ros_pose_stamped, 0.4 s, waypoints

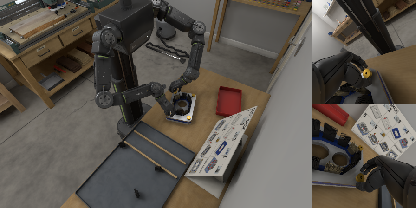R 428 -146 908, 0 1 -100, 99 -10 0, 31, tips 13 18 105, 20 61 105, 5 61 106, -9 34 55, -18 33 50. L 361 35 908, 1 0 -100, 88 48 0, 30, tips 13 -18 105, 20 -61 105, 5 -61 105, -8 -34 55, -18 -33 50. Base. Camera 823 -736 1873, -41 48 -78, 80 59 -5
right_pose: {position: {x: 0.4278, y: -0.1462, z: 0.9083}, orientation: {x: -0.742, y: -0.671, z: -0.003, w: 0.002}}
right_gripper: {position: 0.0308}
right_thumb: {thumb_x: 0.0127, thumb_y: 0.0175, thumb_z: 0.1046}
right_index: {index_x: 0.0199, index_y: 0.0611, index_z: 0.1055}
right_middle: {middle_x: 0.0049, middle_y: 0.0609, middle_z: 0.1056}
right_ring: {ring_x: -0.0086, ring_y: 0.0343, ring_z: 0.0550}
right_little: {little_x: -0.0182, little_y: 0.0329, little_z: 0.0497}
left_pose: {position: {x: 0.3614, y: 0.0350, z: 0.9076}, orientation: {x: 0.509, y: 0.861, z: 0.000, w: 0.004}}
left_gripper: {position: 0.0305}
left_thumb: {thumb_x: 0.0128, thumb_y: -0.0177, thumb_z: 0.1046}
left_index: {index_x: 0.0197, index_y: -0.0606, index_z: 0.1054}
left_middle: {middle_x: 0.0055, middle_y: -0.0609, middle_z: 0.1054}
left_ring: {ring_x: -0.0081, ring_y: -0.0342, ring_z: 0.0553}
left_little: {little_x: -0.0177, little_y: -0.0328, little_z: 0.0500}
base: {forward: 0.0000, left: 0.0000, turn_left: 0.000}

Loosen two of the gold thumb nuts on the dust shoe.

right_pose: {position: {x: 0.4270, y: -0.1458, z: 0.9039}, orientation: {x: -0.742, y: -0.671, z: -0.002, w: 0.000}}
right_gripper: {position: 0.0148}
right_thumb: {thumb_x: 0.0128, thumb_y: 0.0232, thumb_z: 0.1047}
right_index: {index_x: 0.0199, index_y: 0.0512, index_z: 0.1055}
right_middle: {middle_x: 0.0048, middle_y: 0.0507, middle_z: 0.1057}
right_ring: {ring_x: -0.0086, ring_y: 0.0343, ring_z: 0.0552}
right_little: {little_x: -0.0180, little_y: 0.0329, little_z: 0.0497}
left_pose: {position: {x: 0.3615, y: 0.0350, z: 0.9034}, orientation: {x: 0.510, y: 0.860, z: 0.001, w: 0.004}}
left_gripper: {position: 0.0149}
left_thumb: {thumb_x: 0.0129, thumb_y: -0.0246, thumb_z: 0.1046}
left_index: {index_x: 0.0197, index_y: -0.0509, index_z: 0.1055}
left_middle: {middle_x: 0.0055, middle_y: -0.0522, middle_z: 0.1054}
left_ring: {ring_x: -0.0081, ring_y: -0.0342, ring_z: 0.0547}
left_little: {little_x: -0.0175, little_y: -0.0328, little_z: 0.0501}
base: {forward: 0.0000, left: -0.0001, turn_left: 0.000}
